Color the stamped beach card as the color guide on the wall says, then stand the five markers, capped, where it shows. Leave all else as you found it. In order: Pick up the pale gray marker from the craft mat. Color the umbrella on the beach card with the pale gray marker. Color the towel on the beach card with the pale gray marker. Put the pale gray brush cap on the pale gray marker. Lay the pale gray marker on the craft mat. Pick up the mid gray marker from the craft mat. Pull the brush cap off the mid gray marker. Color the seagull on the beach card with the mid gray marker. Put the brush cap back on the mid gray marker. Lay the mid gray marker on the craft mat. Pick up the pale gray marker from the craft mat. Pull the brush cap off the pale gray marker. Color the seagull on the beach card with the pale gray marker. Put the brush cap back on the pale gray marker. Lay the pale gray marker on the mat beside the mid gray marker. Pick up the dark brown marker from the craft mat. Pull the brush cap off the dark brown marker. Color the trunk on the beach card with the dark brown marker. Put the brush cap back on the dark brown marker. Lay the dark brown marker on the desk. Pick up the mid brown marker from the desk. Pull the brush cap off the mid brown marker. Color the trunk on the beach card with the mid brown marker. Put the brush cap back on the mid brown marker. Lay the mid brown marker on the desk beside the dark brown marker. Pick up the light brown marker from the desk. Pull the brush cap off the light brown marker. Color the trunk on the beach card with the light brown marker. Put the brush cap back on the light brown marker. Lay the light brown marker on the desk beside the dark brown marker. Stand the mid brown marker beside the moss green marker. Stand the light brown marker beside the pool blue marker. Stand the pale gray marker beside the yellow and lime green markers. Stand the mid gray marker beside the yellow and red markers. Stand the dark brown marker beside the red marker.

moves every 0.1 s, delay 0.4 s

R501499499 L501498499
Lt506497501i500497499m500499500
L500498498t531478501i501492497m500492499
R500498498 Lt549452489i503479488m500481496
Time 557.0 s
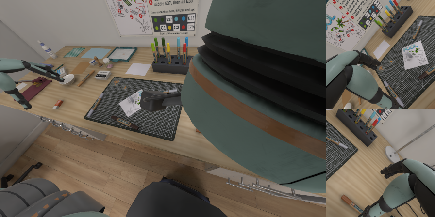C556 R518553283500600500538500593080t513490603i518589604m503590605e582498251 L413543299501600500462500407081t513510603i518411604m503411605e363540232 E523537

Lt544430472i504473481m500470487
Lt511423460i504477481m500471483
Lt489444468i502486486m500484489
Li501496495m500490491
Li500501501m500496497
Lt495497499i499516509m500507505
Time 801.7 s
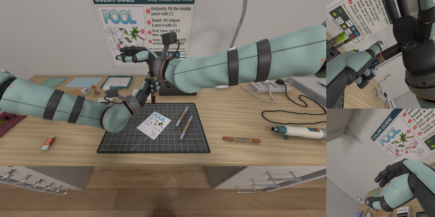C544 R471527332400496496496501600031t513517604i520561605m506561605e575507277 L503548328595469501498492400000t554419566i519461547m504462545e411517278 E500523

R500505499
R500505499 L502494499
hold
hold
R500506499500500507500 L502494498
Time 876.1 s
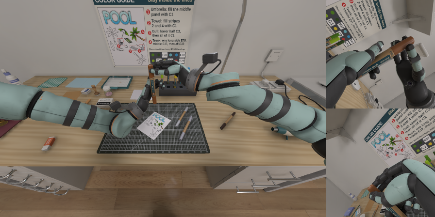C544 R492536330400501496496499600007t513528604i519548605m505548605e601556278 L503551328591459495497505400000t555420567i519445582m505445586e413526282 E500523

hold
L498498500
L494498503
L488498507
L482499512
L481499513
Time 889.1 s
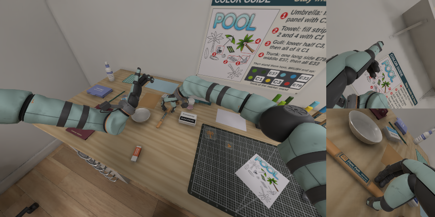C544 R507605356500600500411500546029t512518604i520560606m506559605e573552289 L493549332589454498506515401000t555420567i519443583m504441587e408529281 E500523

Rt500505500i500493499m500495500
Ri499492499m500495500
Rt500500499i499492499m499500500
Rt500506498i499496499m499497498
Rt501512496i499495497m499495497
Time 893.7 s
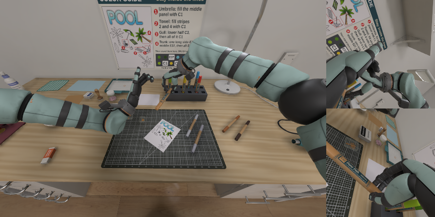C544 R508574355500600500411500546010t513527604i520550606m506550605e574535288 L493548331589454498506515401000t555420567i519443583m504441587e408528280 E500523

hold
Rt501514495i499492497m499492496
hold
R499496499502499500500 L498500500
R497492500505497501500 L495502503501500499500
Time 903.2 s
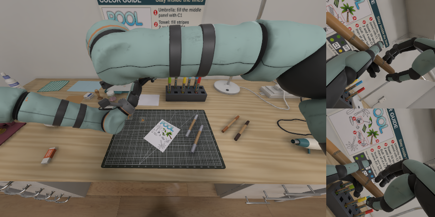C544 R492541337534581547491453588032t513517604i520561606m505561605e554514284 L493548332590456500505511401000t555420567i519443583m504441587e407527280 E500523

Ri500494500
Rt500505500m500495500
Rt500504500i500496500m500495500
Rt500503500i500495500m500495500
Rt500504500i500495500m500495500
Rt500504500i500495500m500495500
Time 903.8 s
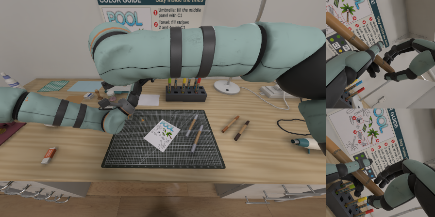C544 R493542337534581547491453588023t513521604i520556605m505558605e554515284 L493548332590456500505511401000t555420567i519443583m504441587e407527280 E500523

Rt500504500i500495500m500495500
Rt500501500i500499500m500499500
Rt501508497i499497498m500498498
Rt501515495i499494497m500495497
Rt502518493i499491496m499493496
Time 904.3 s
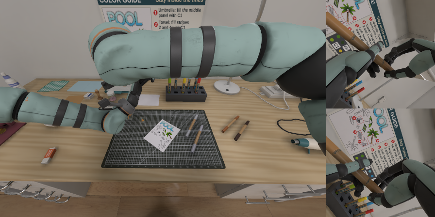C544 R493542337534581547491453588013t513526605i520551606m505551605e554515284 L493548332590456500505511401000t555420567i519443583m504441587e407527280 E500523

Rm499493497
Rt501508497i498492497
Rt500502500i498494498m500499500 Lt499500500
Rt499497502i499497500m501502502 Li500501499
Rt499497502i500498500
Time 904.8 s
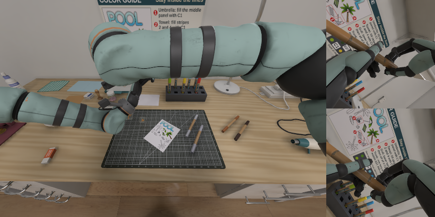C544 R493542337534581547491453588000t513534602i520547604m505546603e554515284 L493548332590456500505511401000t555420567i519443583m504441587e407527280 E500523

Rt500499501i500497500m500501501 Lt498500500
Rt500502500 Li501500500
R501499499t501504499m500499500
R502501500 Lt499499500
R504503501t500504499i500497499m500499500
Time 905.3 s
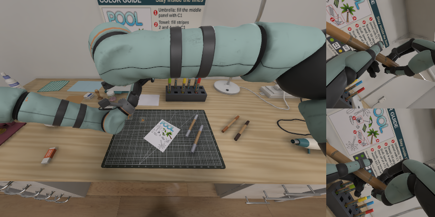C544 R493542337534581547491453588000t513534603i519546604m505545604e554515284 L493548332590456500505511401000t555420567i519443582m504441587e407527280 E500523

R504503501m500499500 Lt501500500
R504503501
Ri499496499m500499500
R501500499t500504499 Li499499501
Rm500498500
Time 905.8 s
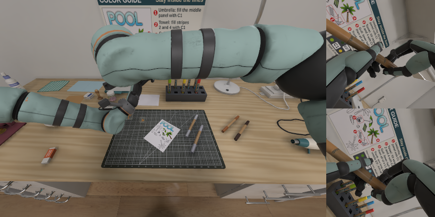C544 R493543338534581547491453588000t513534603i520545605m505545604e555515284 L493548332590456500505511401000t553420567i520443582m504441587e407527280 E500523

Rm500499500
Rt500501500i500499500
Rt500499500i500501500m500501500
Rt500499500i500501500m500502500
Rt500498500i500502500m500503500
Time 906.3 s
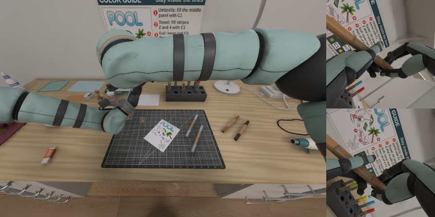C544 R494544339534581547491453588000t512534603i520544605m505544604e555516285 L493548332590456500505511401000t554420567i519443583m504441587e407527280 E500523

Rt500498500i500503500m500504500
Rt500494500i500507500m500508500
Rt500488500i500512500m500513501
Rt501487500i500512500m500513501
Rt501490501i500509500
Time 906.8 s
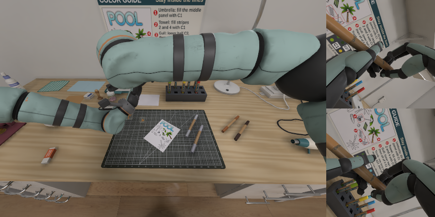C544 R494544339534581547491453588000t512532604i520546605m505545604e555516285 L493548332590456500505511401000t554420567i519443583m504441587e407527280 E500523

Rm500505500
Rm500502500
hold
hold
hold
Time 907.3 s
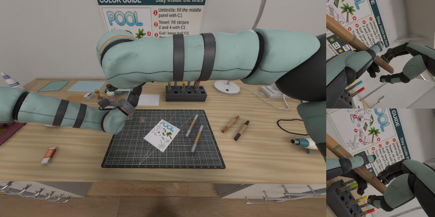C544 R494544339534581547491453588027t513520604i520559605m505559605e555516285 L493548332590456500505511401000t554420567i519442583m504441587e407527280 E500523

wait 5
R500496498501498500500
R499494496503495499500
R498492495506491497500
R497490494510489497500
R499494494518489498500
R502499494524489499500e516509503
R503502494527489500500e516513504
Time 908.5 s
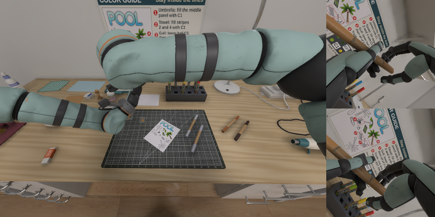C544 R493543339533581549489452587031t513517605i520561605m505561605e556516285 L493548332590456500505511401000t554420567i519442583m504441587e407527280 E500523

R503503495528489500500e513517505
R502503495529488500500e511515504
R503504496529488500500e509516504
R503505498528489501500e505515504
R503504499527489501500e502513503
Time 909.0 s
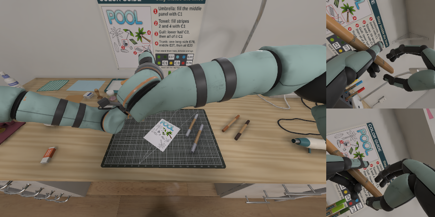C544 R492540337522555581469425559031t513517605i520561605m505561605e564519286 L493547331590456500505511401000t554420567i519442583m504441587e407526279 E500523

R502503499523491500500e500512503
R501502499518493500500
R501501499512495500500
R501500499508497500500
hold
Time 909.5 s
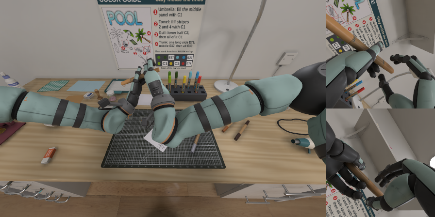C544 R493542336502505600463407505031t513517605i520561605m505561605e568527288 L493548332590456500505511401000t554420567i519442583m504441587e407527280 E500523

hold
hold
hold
hold
R501497499
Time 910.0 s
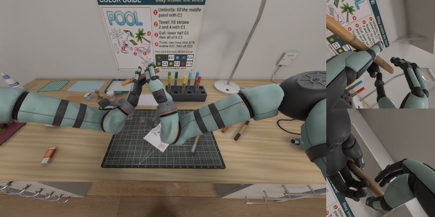C544 R493543336493484598463409483031t513517605i520561605m505561605e568531289 L493548332590456500505511401000t554420567i519442583m504441587e407527280 E500523

hold
R500498499
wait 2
R501498500
R501497501t500505499i500498500m500498500
Rt500507499i500495500m500496500
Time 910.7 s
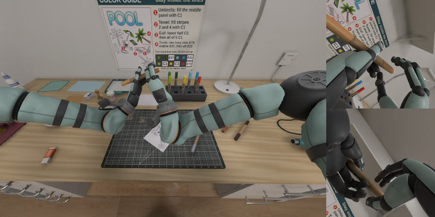C544 R493542336494484598463409483031t513517605i520561605m505561605e568531289 L493548332590456500505511401000t554420567i519442583m504441587e407527280 E500523

Rt500506500
Ri500495500m500496500
Rt500503500i500495500m500496500
Rt500504500m500496500
Rt500504500i500495500m500496500
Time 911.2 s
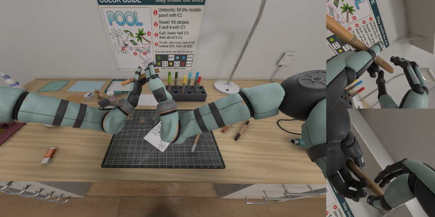C544 R493542337494484599463409483024t513522604i520558605m505559605e568531289 L493548332590456500505511401000t554420567i519442583m504441587e407527280 E500523

Rt500504500i500495500m500496500
Rt500504500i500495500m500496500
Rt500505500i500498500m500496500
Rt499500500i500500499m500496501 Li500500499
Rt500502499i500497499m501500500
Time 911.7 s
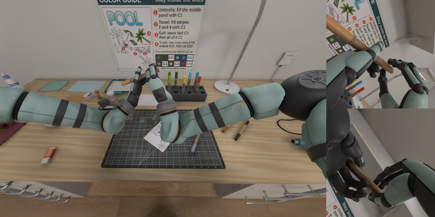C544 R493542337494484599463409483013t513527605i520552605m505553605e568531289 L493548332590456500505511401000t554420567i519442583m504441587e407527280 E500523

Rt500508497i499494498m500498498
Rt501514495i499492498m500496497
Rt501516494i498491497m499494496
Rm499494497
hold
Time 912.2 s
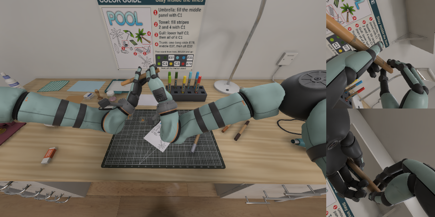C544 R493542337494484599463409483010t513527605i520550605m505550606e568531289 L493548332590456500505511401000t554420567i519443582m504441587e407527280 E500523

hold
R504497501t502514495
R507495502
R509493502
R512492502
R517490503e512489495
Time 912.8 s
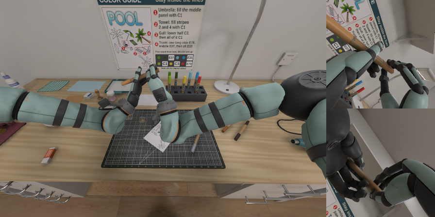C544 R493542337494484599463409483007t513530604i520550605m505550604e568531289 L493548332590456500505511401000t554420567i519443582m504441587e407527280 E500523

R521488503e515486493
R522487503
R524487504
R529486504
R533484502e524485486
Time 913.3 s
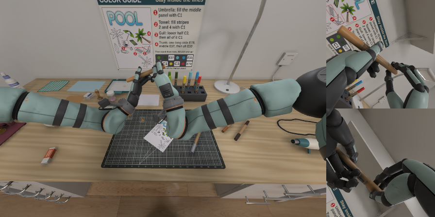C544 R499539339493484599463409483007t513530604i520549605m505550604e573527287 L493548332590456500505511401000t554420567i519443582m504441587e407527280 E500523

R533485502e522484484
R528486501
R520490501
R512493500
R506496499
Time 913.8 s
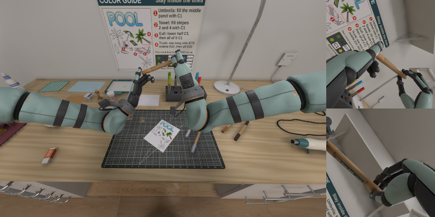C544 R514533342493484599463409483007t513530604i520549605m505550604e585520281 L493548332590456500505511401000t554420567i519443582m504441587e407527280 E500523

hold
hold
hold
hold
hold
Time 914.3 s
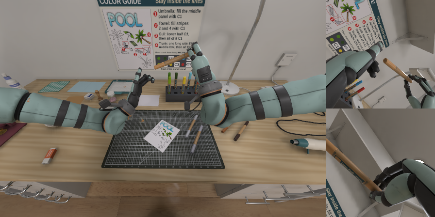C544 R524529342493484599463409483007t513530604i520549605m505550604e593517276 L493549332590456500505511401000t554420567i519443582m504441587e407527280 E500523

R499498499
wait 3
R500499499500500498500
R499501499499501495500
R499502499497503492500
R498504500495505488500
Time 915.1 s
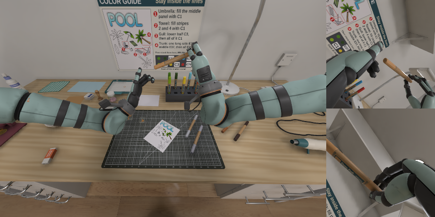C544 R523529343494484599463409483007t513530604i520549605m505550604e592517276 L493548332590456500505511401000t554420567i519443582m504441587e407527280 E500523

R497506501493506483500e500490494
R496507501492508480500e501489493
R496508501492508479500e499487493
R496507501491507478500e499489493
R495508500489505478500e500491493 L498498502500502500500
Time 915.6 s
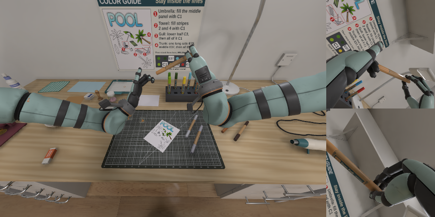C544 R523531343497490599448415490007t513530604i520549605m505550604e592513274 L493548332590456499505511401000t554420567i519443582m504441587e407527280 E500523

R494508500488504478500e499491494 L495497505500504501500
R492508500487502478500e497489494 L493496508500508501500
R491508499486499479500e496488494 L494496508500512501500
R489506498486495481500e497489493 L500498501500513501500
R488504496486490483500e498491493 L507499492500512500500
